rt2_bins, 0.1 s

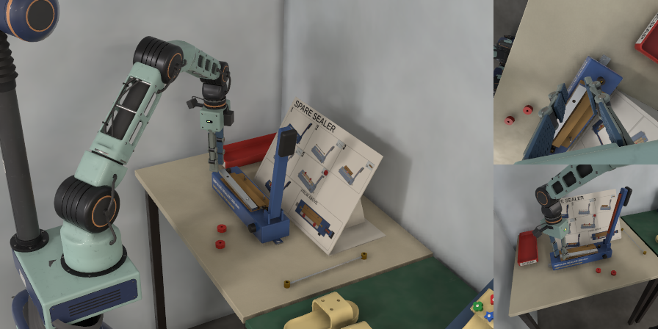R 514 314 923, 1 0 -100, 74 67 1, 34. Camera -348 -1347 1979, 44 75 -50, 87 -50 0

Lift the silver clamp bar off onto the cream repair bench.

0 130 111 127 131 128 101 192
